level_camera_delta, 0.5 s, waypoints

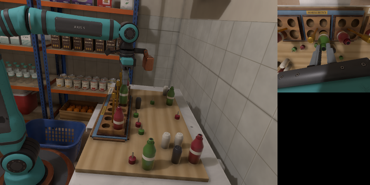R -41 290 795, 0 100 0, -22 0 98, 15. Camera 472, 4 39 92, 100 -9 0

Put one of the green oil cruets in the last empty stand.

R500509499500500500493
